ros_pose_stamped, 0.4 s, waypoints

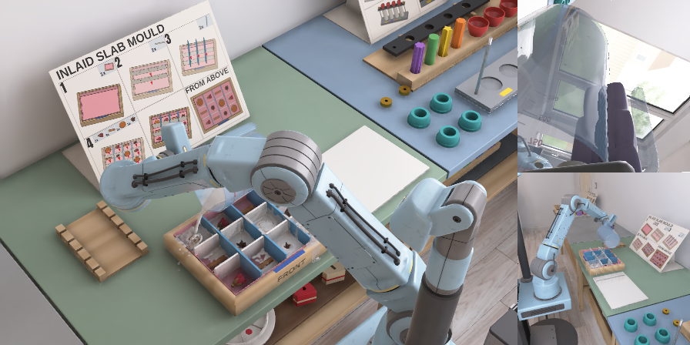R 514 117 1004, -3 -99 -13, 55 -12 83, 3. Base. Camera -342 743 2014, 53 -46 -71, -65 -76 0
pose: {position: {x: 0.5138, y: 0.1171, z: 1.0036}, orientation: {x: 0.722, y: 0.207, z: -0.201, w: 0.629}}
gripper: {position: 0.0031}
base: {forward: 0.0000, left: 0.0000, turn_left: 0.000}

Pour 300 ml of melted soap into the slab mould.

pose: {position: {x: 0.5135, y: 0.1097, z: 1.0065}, orientation: {x: 0.743, y: 0.212, z: -0.192, w: 0.606}}
gripper: {position: 0.0000}
base: {forward: 0.0000, left: 0.0001, turn_left: 0.000}
